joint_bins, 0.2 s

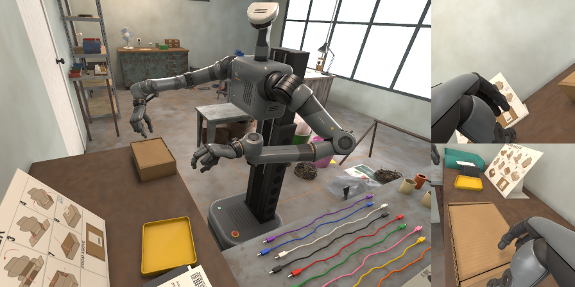R joints 42 55 -39 99 93 -62 -4, 578 -118 111, -27 25 -93, 65 76 2, 32, tips 17 13 123, 26 79 125, 6 44 75, -13 40 66. L joints -39 45 -8 135 -48 -22 83, 451 273 137, 68 -3 -73, -73 2 -68, 28, tips 17 -25 123, 25 -68 125, 6 -70 124, -13 -41 66. Torso joints 653. Base. Camera 686 892 614, -38 -78 -49, -91 41 4

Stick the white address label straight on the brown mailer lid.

135 126 127 121 131 118 124 84 128 128 128 128 128 128 128 128 128 128 128 128 118 137 155 123 149 138 130 72 128 128 128 128 128 128 128 127 128 128 128 128 128 128 128 128
